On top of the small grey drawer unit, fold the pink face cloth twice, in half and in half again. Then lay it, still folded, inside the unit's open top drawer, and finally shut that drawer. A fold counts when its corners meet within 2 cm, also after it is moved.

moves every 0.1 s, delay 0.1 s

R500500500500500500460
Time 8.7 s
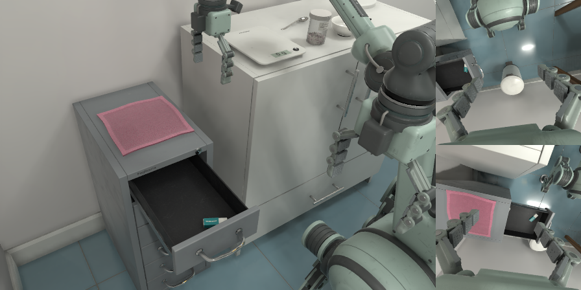C538 R497608462500600500553500415116e566559510 L554599348500600500553500415116e607553283

R498502502500497500460
R496505505500492500460
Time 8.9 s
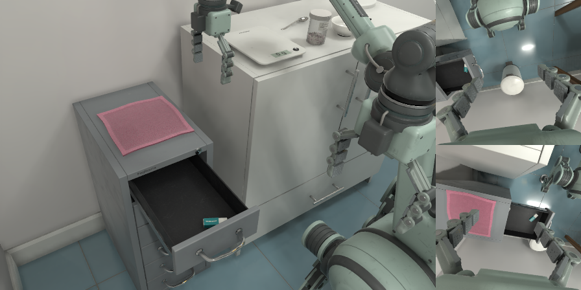C538 R496609463500600500554500416116e566559510 L554599348500600500553500415116e607553283

R493508508500488500500
R490509511500485500460
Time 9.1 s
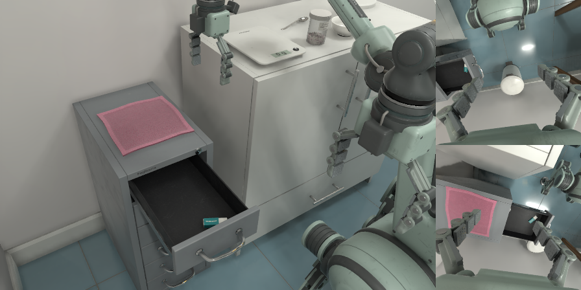C538 R495610464500600500562500421100e565561511 L554599348500600500553500415116e607553283

R489511512500483500460
R489511512500482500460
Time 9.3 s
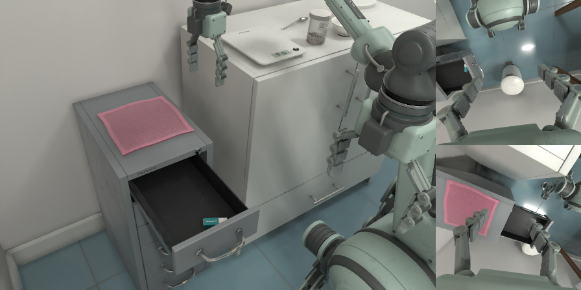C538 R493612466500600499569499428079e565562511 L554599348500600500553500415116e607553283

R489511512501482500460
R489511512501482500469
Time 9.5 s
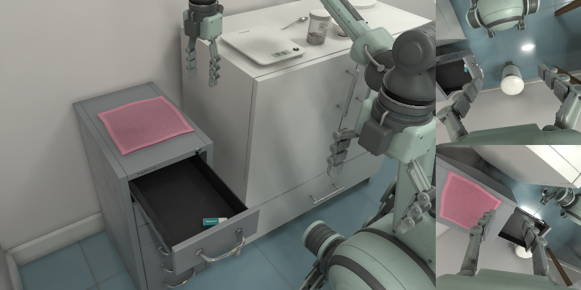C538 R491614469500600499579499438049e564565512 L554599348500600500553500415116e607553283

R489511512500482501500
R490511512500482501500
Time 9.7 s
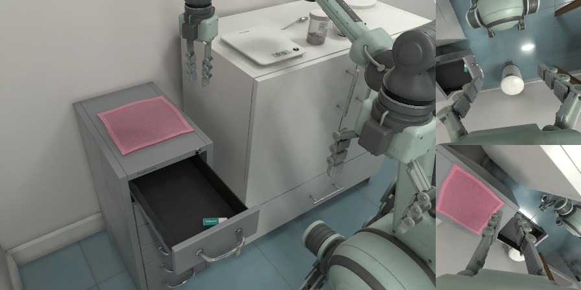C538 R488618472500600499588500453026e562568512 L554599348500600500553500415116e607553283

R490511512500482500500
R489512511500481500500
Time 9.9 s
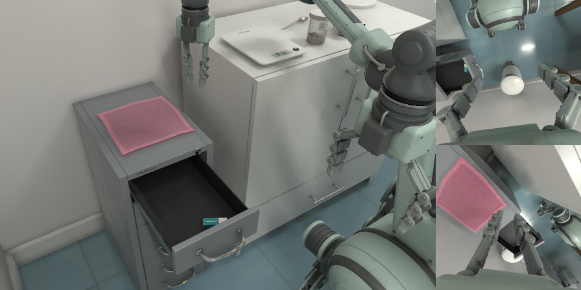C538 R486619475500600500593500462026e562569513 L554599348500600500553500415116e607553283

R489512512501481500500
R489510512501482500500
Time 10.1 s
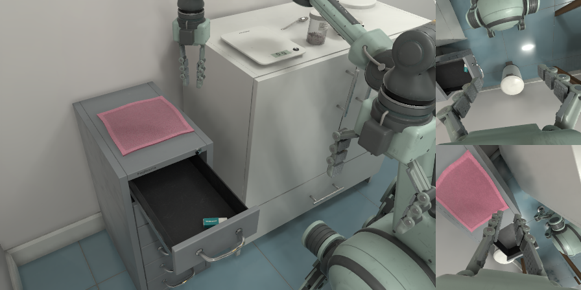C538 R483623478500600500598500480026e560572513 L554599348500600500553500415116e607553283

R489511512500482500500
R489511512500482501500
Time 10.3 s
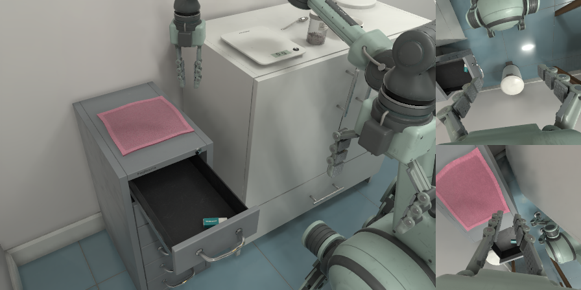C538 R481624480501600500599499490026e559573513 L554599348500600500553500415116e607553283

R489511512500482501500
R489511512500482500500
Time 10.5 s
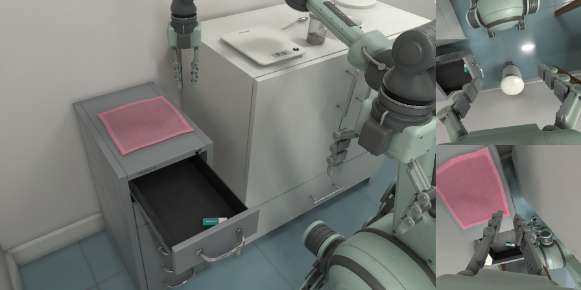C538 R479628483500600500600500507026e558575513 L554599348500600500553500415116e607553283

R489511512500482500500
R490511512501482501500
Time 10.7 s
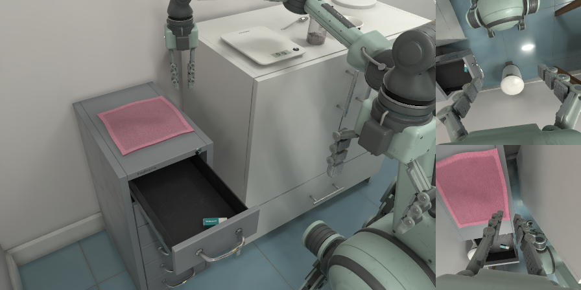C538 R477629486501600499598499518026e557576512 L554599348500600500553500415116e607553283

R490511512501482501500
R489511511500482500500
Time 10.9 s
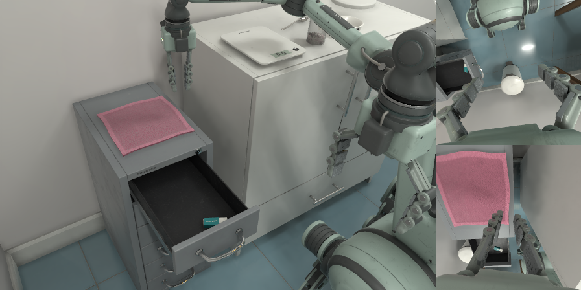C538 R474632489500600500594500535026e556578512 L554599348500600500553500415116e607553283

R490510510500485500500
R493507508500488500500
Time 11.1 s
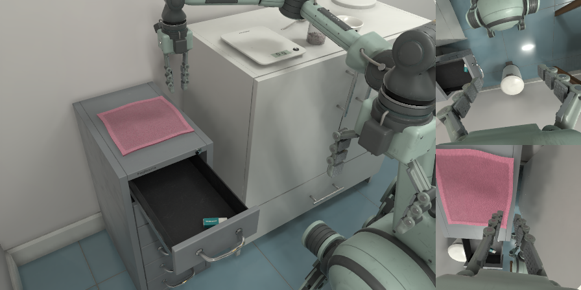C538 R472635491500600500589500546026e554581512 L554599348500600500553500415116e607553283

R496504505500492500500
hold
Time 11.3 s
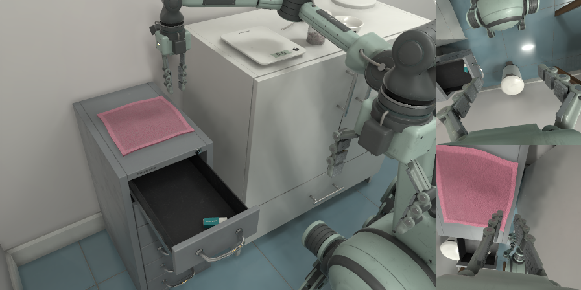C538 R471636492500600499586500551026e554581511 L554599348500600500553500415116e607553283

R500500500501500501500
R500499500
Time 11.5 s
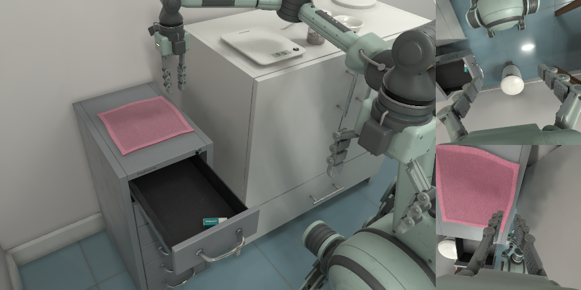C538 R471636493500600500585500552026e553582511 L554599348500600500553500415116e607553283

hold
R500506501
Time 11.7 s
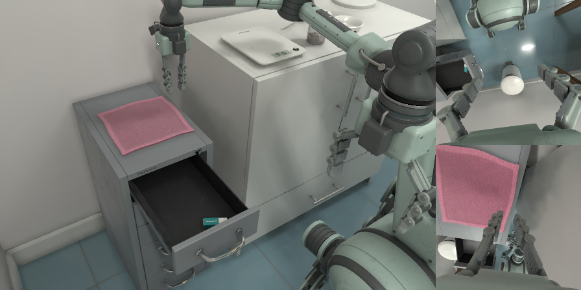C538 R471636493500600500586500552026e554581511 L554599348500600500553500415116e607553283

R502516502
R503525504
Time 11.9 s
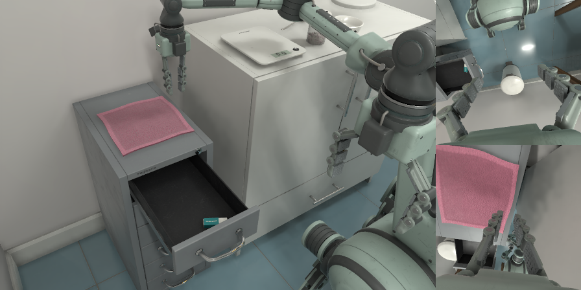C538 R471639493500600500586500552026e554581512 L554599348500600500553500415116e607553283

R503532505
R503533505
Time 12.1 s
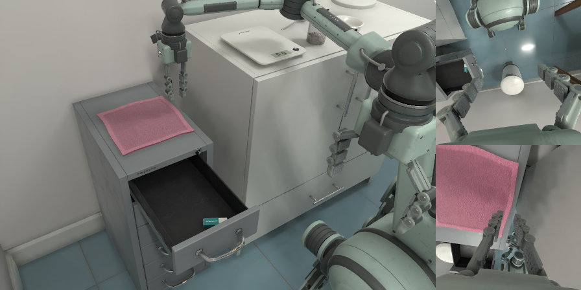C538 R472644494500600500586500552026e555580512 L554599348500600500553500415116e607553283

R502530503
R502523502
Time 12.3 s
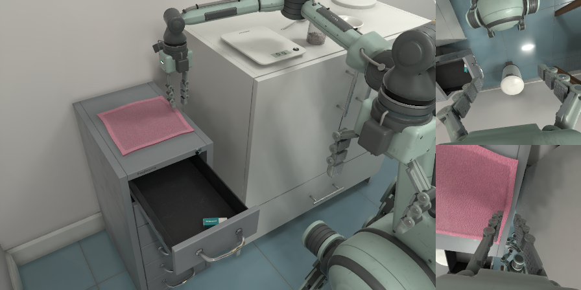C538 R472652495500600500586500552026e555580512 L554599348500600500553500415116e607553283

R501516501
R500509500
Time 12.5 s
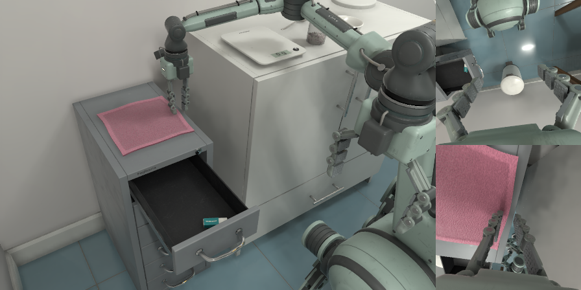C538 R473656495500600500586500552026e555580512 L554599348500600500553500415116e607553283

hold
R501506501
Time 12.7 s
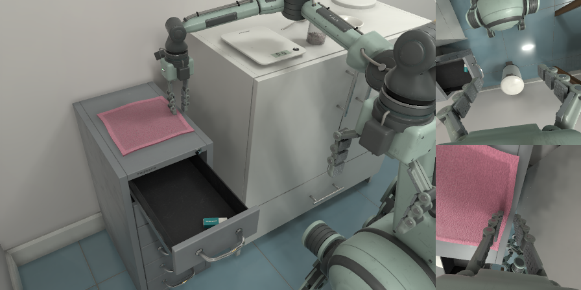C538 R472656495499600500586501552025e555580512 L554599348500600500553500415116e607553283

hold
R501506501500500498474
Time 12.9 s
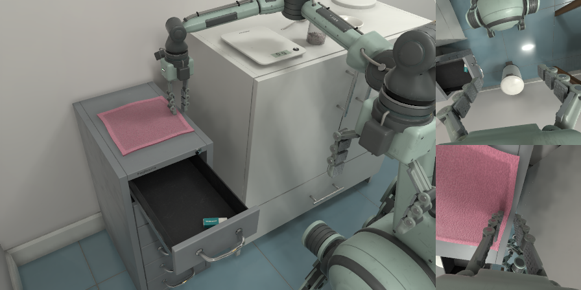C538 R472656495499600500586501552026e555580512 L554599348500600500553500415116e607553283

R501505501
R501504501
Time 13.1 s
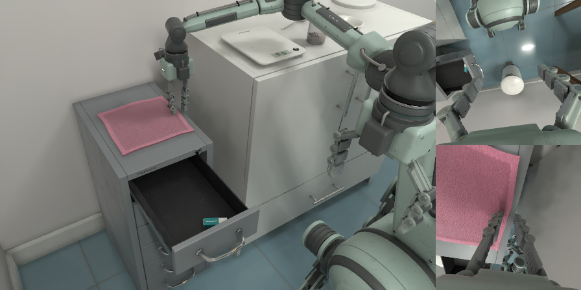C538 R472656495499600499586501552026e555580512 L554599348500600500553500415116e607553283

R501503501
R502503501501500499500
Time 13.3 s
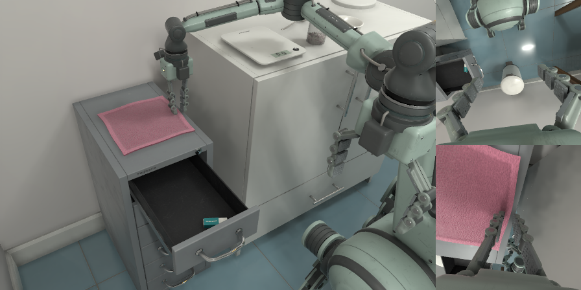C538 R472656495499600499586501552009e555581512 L554599348500600500553500415116e607553283

hold
hold
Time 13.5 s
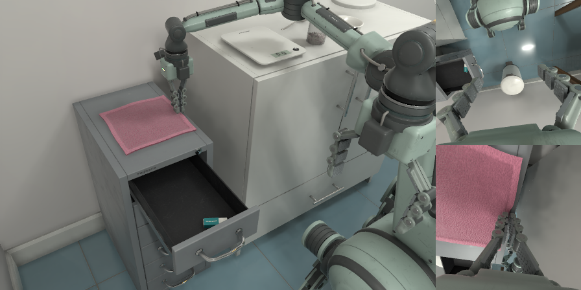C538 R472656495499600500586501552003e555580512 L554599348500600500553500415116e607553283

hold
hold
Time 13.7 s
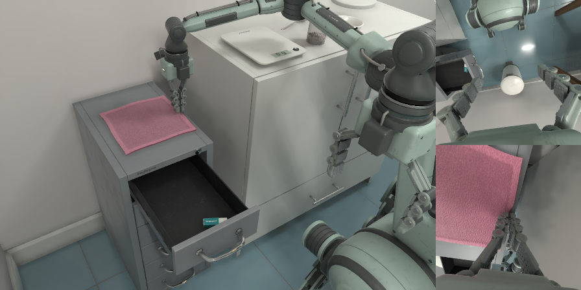C538 R472656495499600500586501552002e555580512 L554599348500600500553500415116e607553283

R498495498
R494487496
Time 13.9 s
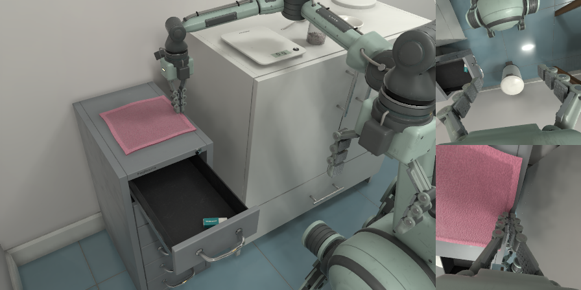C538 R472655495500600500586500552002e555581512 L554599348500600500553500415116e607553283

R488483493500499500500
R483484490
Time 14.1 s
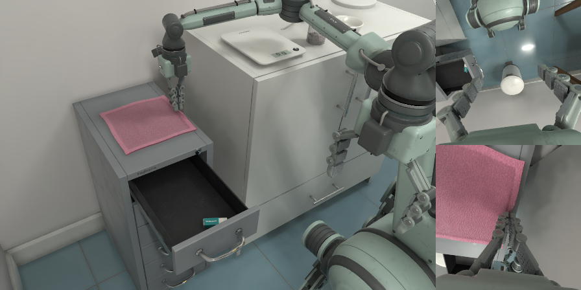C538 R470651494500600500585500552002e553583511 L554599348500600500553500415116e607553283

R478489487
R475493485500500501500
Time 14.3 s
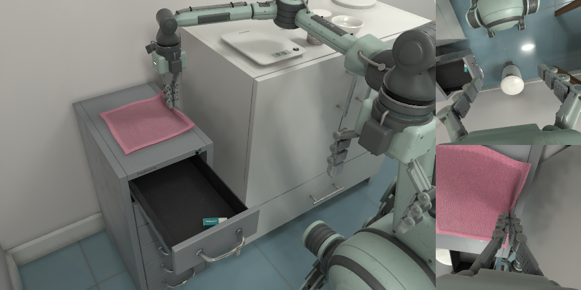C538 R465649491500600499585500553002e548591509 L554599348500600500553500415116e607553283

R472495484499500503500
R469496482498500504500
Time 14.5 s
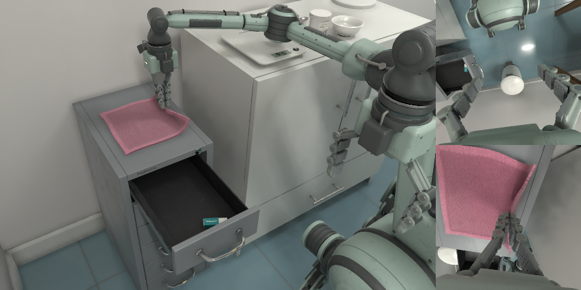C538 R460648489499600499585501553002e545595507 L554599348500600500553500415116e607553283

R466496480498500504500
R500503503501500499500
